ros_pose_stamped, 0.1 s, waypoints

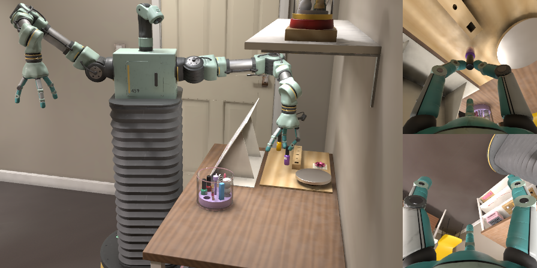R 355 -381 329, 0 0 -100, 0 100 0, 142, tips 0 -82 147, 71 41 147, -71 41 147. L 289 608 117, 0 0 -100, 46 89 0, 73, tips 0 16 147, 13 -8 147, -89 -51 135. Base. Camera 1986 242 730, -95 1 -31, 0 100 1
right_pose: {position: {x: 0.3546, y: -0.3810, z: 0.3287}, orientation: {x: 0.000, y: -1.000, z: 0.000, w: 0.001}}
right_gripper: {position: 0.1421}
right_thumb: {thumb_x: 0.0000, thumb_y: -0.0818, thumb_z: 0.1467}
right_index: {index_x: 0.0707, index_y: 0.0408, index_z: 0.1467}
right_middle: {middle_x: -0.0707, middle_y: 0.0408, middle_z: 0.1467}
left_pose: {position: {x: 0.2891, y: 0.6085, z: 0.1171}, orientation: {x: 0.235, y: 0.972, z: 0.001, w: 0.002}}
left_gripper: {position: 0.0729}
left_thumb: {thumb_x: 0.0000, thumb_y: 0.0159, thumb_z: 0.1467}
left_index: {index_x: 0.0128, index_y: -0.0081, index_z: 0.1471}
left_middle: {middle_x: -0.0887, middle_y: -0.0510, middle_z: 0.1354}
base: {forward: 0.0000, left: 0.0000, turn_left: 0.000}

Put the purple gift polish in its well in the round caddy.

right_pose: {position: {x: 0.3540, y: -0.3814, z: 0.3287}, orientation: {x: 0.000, y: -1.000, z: -0.001, w: 0.000}}
left_pose: {position: {x: 0.2891, y: 0.6085, z: 0.1771}, orientation: {x: 0.235, y: 0.972, z: 0.001, w: 0.003}}
left_gripper: {position: 0.0587}
left_thumb: {thumb_x: 0.0000, thumb_y: 0.0124, thumb_z: 0.1451}
left_index: {index_x: 0.0092, index_y: -0.0013, index_z: 0.1442}
left_middle: {middle_x: -0.0882, middle_y: -0.0507, middle_z: 0.1356}
base: {forward: 0.0001, left: 0.0000, turn_left: -0.001}
